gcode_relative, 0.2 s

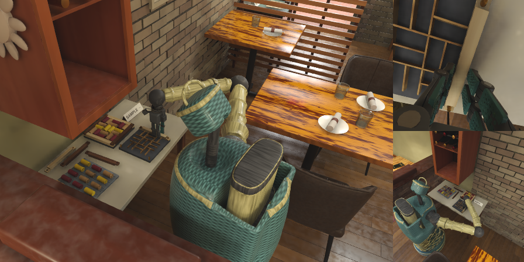R 555 -296 45, 0 0 -100, 10 -100 0, 25. Base. Camera -338 755 1202, 40 -66 -64, -83 -55 5

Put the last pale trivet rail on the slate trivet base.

G91 G1 X3.1 Y4.6 Z15.3 A0.0 B0.0 C0.8 S25.3
